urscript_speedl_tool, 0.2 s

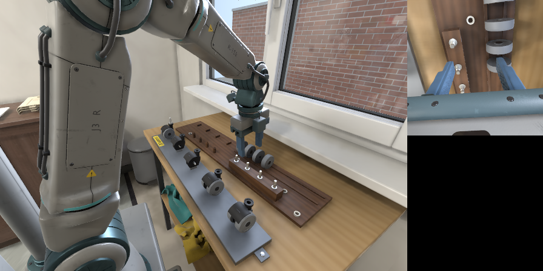R 139 312 499, 11 99 7, 83 -13 54, 64. Camera 407, -1 47 88, 100 3 0

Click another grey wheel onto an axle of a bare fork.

speedl(in_tool([0.042, 0.147, 0.045, 0.00, 0.01, -0.06]), a=5)
rq_move(107)
